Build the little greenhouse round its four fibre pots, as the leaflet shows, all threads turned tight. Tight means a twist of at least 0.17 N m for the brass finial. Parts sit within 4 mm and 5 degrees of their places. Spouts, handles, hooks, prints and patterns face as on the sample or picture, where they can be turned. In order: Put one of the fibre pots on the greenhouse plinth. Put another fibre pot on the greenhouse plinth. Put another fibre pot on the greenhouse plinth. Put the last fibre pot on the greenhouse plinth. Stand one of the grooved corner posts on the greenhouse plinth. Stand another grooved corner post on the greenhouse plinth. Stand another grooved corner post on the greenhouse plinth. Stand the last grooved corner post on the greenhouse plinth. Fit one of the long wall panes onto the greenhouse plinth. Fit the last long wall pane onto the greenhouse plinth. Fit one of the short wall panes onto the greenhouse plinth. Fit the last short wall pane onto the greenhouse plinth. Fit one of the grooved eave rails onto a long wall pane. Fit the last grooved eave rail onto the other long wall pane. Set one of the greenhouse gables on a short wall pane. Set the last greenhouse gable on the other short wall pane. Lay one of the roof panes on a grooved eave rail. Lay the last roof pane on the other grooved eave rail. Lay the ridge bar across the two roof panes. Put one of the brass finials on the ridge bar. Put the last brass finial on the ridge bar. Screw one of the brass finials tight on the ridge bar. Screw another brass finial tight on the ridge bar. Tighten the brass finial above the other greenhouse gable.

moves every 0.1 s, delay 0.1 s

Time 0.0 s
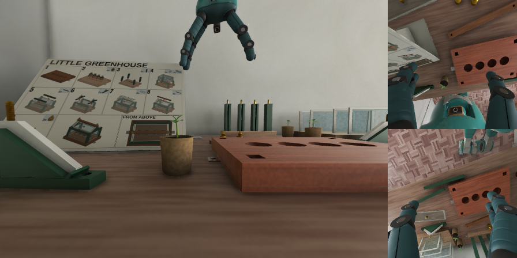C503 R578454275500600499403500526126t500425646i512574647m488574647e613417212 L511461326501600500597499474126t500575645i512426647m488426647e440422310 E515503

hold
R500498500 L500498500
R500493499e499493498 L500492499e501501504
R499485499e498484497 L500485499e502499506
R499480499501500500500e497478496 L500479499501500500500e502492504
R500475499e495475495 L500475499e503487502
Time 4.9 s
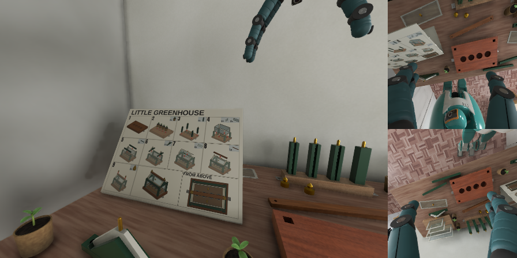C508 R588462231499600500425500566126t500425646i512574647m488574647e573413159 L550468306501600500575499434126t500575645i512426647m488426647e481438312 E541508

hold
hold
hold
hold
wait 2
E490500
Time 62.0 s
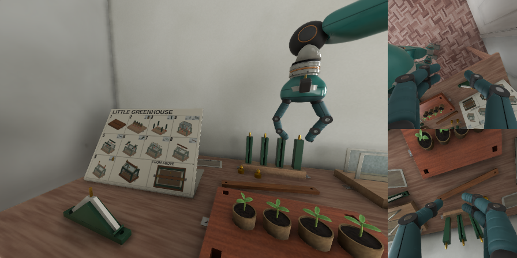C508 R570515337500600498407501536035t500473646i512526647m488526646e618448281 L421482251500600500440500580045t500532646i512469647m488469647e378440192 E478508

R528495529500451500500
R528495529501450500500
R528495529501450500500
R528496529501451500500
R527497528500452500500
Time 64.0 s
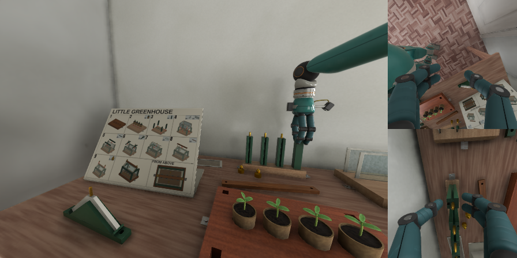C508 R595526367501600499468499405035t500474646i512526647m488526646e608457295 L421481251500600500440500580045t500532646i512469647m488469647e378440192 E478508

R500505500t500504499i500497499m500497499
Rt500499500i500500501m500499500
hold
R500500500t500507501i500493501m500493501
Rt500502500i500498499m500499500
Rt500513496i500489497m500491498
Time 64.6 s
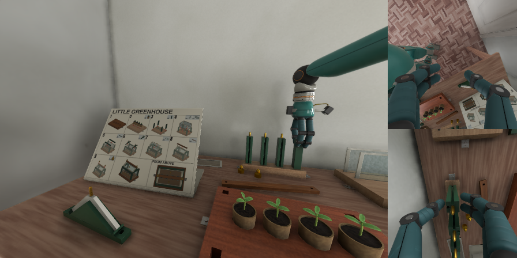C508 R595529367501600499468499405025t500479646i512521647m488521647e608458295 L421481251500600500440500580045t500532646i512469647m488469647e378440192 E478508

Rt500505500i500494500m500495500
Rt500501501i500496501m500496501
Rt500508497i500494498m500493498
Rt500521489i500485493m500485493
Rt500528484i500480490m500480490
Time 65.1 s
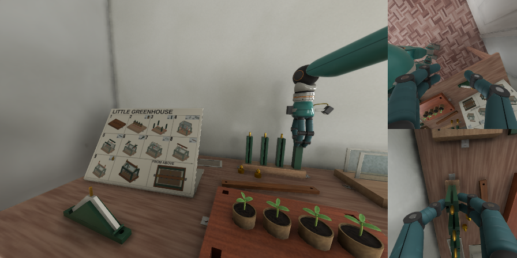C508 R595528367501600499468499405018t500482645i512517647m488518647e608458295 L421481251500600500440500580045t500532646i512469647m488469647e378440192 E478508

Rt500526486
Rt500526485i500479490m500479490
Rt500521490i500483493m500483493
Rt500518491i500486494m500485494
hold
R500498500
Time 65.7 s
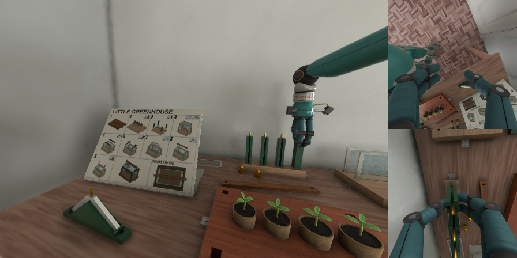C508 R595529367500600499468499405016t500484644i512517646m488518646e608458295 L421481251500600500440500580045t500532646i512469647m488469647e378440192 E478508

R500495500
R500487500
R500478500
R497469498e499486496
R493460494e500482494
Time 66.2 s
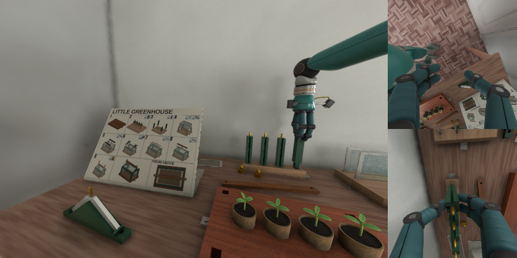C508 R595521367501600499468499405016t500484644i512517646m488517646e608457294 L421481251500600500440500580045t500532646i512469647m488469647e378440192 E478508

R485457487e504483491
R477461481e507485488
R470469475e508486488
R462481469t500520491i500484494m500484494e509488487
R457491465
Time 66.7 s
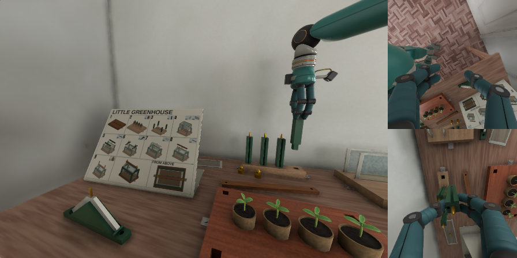C508 R581501355501600500468500405016t500484644i512517646m488517646e612447287 L421482251500600500440500580045t500532646i512469647m488469647e378440192 E478508

R454498462
R453499462t500522489i500482492m500481492
R452501461499499501500t500525487i500479491m500479491
R451501461t500526485i500478490m500478490e495494502
R452500462e491491504
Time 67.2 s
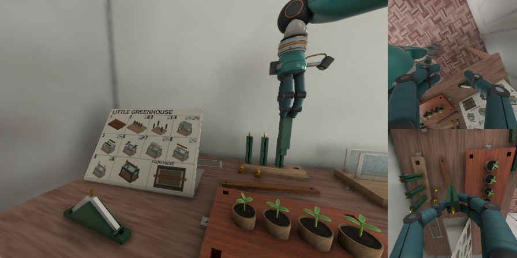C508 R558500336501600500469500405015t500484644i512516646m488517646e613445285 L421482251500600500440500580045t500532646i512469647m488469647e378440192 E478508

R452500461t500526486
R453501462
R453501462t500525487i500475489m500480492
R452501462t500522489i500474488m500491497e472489514
R454503462t500517493i500478491m500496499e469487513
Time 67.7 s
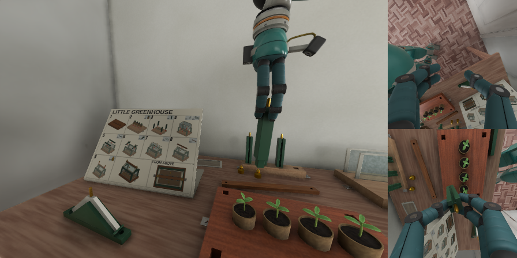C508 R532501315501600499469500405009t500488642i512518646m488509643e605441291 L421482251500600500440500580045t500532646i512469647m488469647e378440192 E478508

R455506463t500519491i500475489m500494498
R459516467t500522488i500473487m500491496
R464527471t500521489i500474488m500492497
R472534477
R479536483500499500500i500473488e473509513
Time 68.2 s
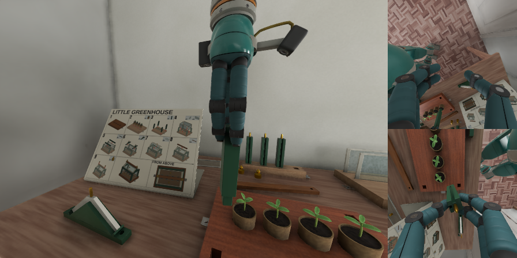C508 R509512295501600499469499405009t500487643i512518646m488509643e582439301 L421482251500600500440500580045t500532646i512469647m488469647e378440192 E478508

R487530490e481507509
R494520495
R498511498t500518491i500476489m500495498
R500504500t500513494i500480491m500500501
hold
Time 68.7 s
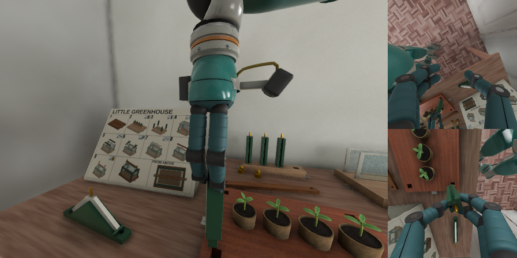C508 R506521292501600499470499405009t500487643i512518646m488509644e576441303 L421481251500600500440500580045t500532646i512469647m488469647e378440192 E478508

hold
Rm500499499
R500500500500501501500t500512495
R501501500499501502500
R503502499498501503500
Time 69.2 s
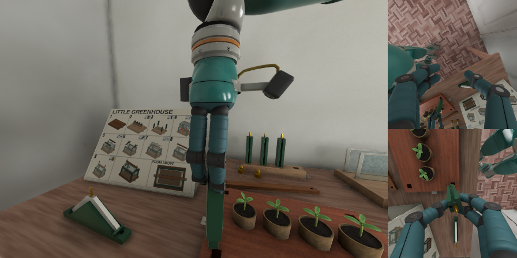C508 R506522292500600498469498405010t500487644i512518646m488510644e577442303 L421481251500600500440500580045t500532646i512469647m488469647e378440192 E478508

R504504499497501505500
R504507499497501504500t500513494m500500501
R502510499
R501509500499500501500
R500511500t500515493i500478490m500498499
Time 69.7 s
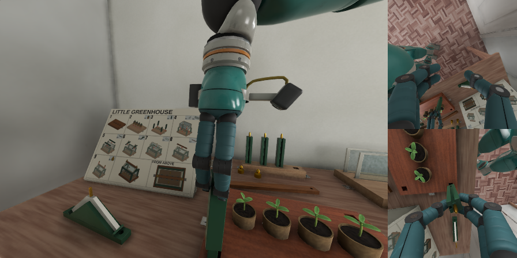C508 R507524291494600495468493406010t500487643i512518646m488510644e582444303 L421481251500600500440500580045t500532646i512469647m488469647e378440192 E478508

R500510501500500500500t500518491i500475489m500494497
Rt500520490i500473488m500493497
Rt500520490
Ri500472487m500496499
hold
R501504500m500498499
R501506500
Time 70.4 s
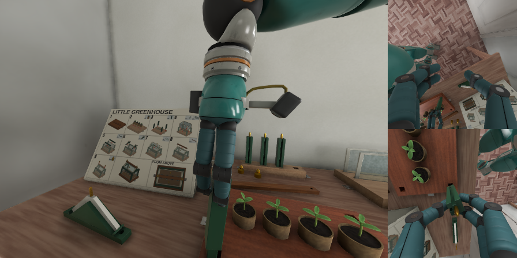C508 R507526291494600494468493406007t500488643i512519645m488507643e582446304 L421482251500600500440500580045t500532646i512469647m488469647e378440192 E478508

R500508500
R500510500
R501510500t500520489i500478492m500491495
R501509500
Ri500475491
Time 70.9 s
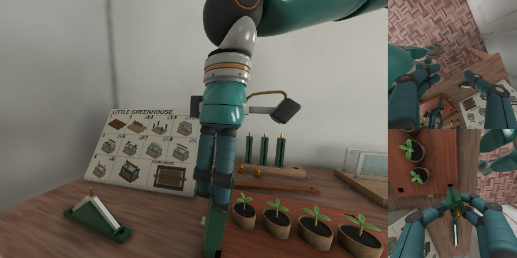C508 R507528291494600494468492406006t500489642i512520646m488506642e582446304 L421482251500600500440500580045t500532646i512469647m488469647e378440192 E478508

Rt500520489i500474490m500491496
Rt500521489i500473489
R500503501
R500501501500501499500
R500499501499507497500
R500496502497516494500
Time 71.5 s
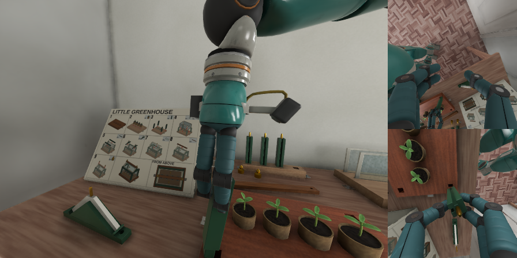C508 R507527291494600494467492406006t500490642i512521646m488506642e582446304 L421481251500600500440500580045t500532646i512469647m488469647e378440192 E478508

R499495503496521492500t500518490m500492496e488493500
R499497504495521493500e488494500
R500499503496516495500t500517491m500493496
hold
Rt500516492i500474489m500494497
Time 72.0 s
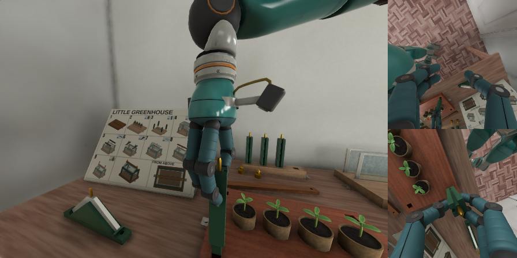C508 R507526293503599487437492423006t500490642i512521647m488506642e577444305 L421482251500600500440500580045t500532646i512469647m488469647e378440192 E478508

R500500500500500500500
hold
R500501500499501500500
R500502501498501501500t500515492m500495497
R500503501498502502500
